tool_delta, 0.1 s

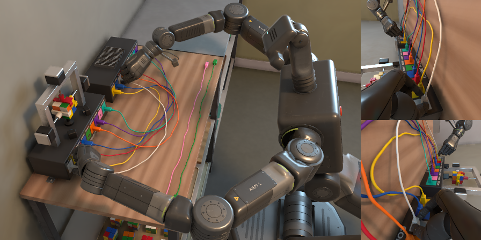R -217 882 1117, -72 68 15, -23 -2 -97, 2, tips 18 33 123, 16 55 126, 7 45 63, -10 43 56, -22 42 51. L -318 884 690, -74 65 20, -24 2 -97, 0, tips 17 -38 123, 16 -60 126, 7 -45 63, -10 -43 56, -22 -41 51. Base. Camera 930, 0 70 71, 100 0 0

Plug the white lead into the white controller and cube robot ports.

R503501500501499501501t500499500i500500499m500500500r500500500l501499501 L502500501499499499500t500502500i501500500m500500500r500501499l501500501 B501500500
